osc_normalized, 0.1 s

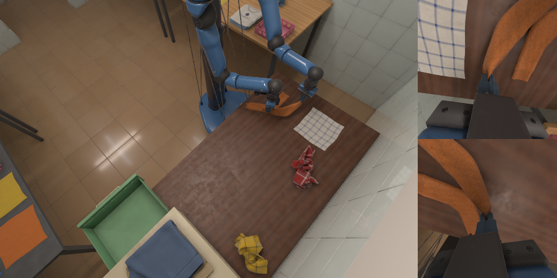R 457 -109 91, 0 0 -100, 53 -85 0, 4. L 566 90 90, 0 0 -100, -100 2 0, 4. Base. Camera 766 -811 1232, -35 25 -90, 71 70 -8

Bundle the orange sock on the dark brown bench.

[-0.068, -0.013, 0.006, 0.000, 0.000, 0.000, 0.96, -0.075, -0.011, 0.005, 0.000, 0.000, 0.000, 0.95, 0.000, 0.000, 0.000]
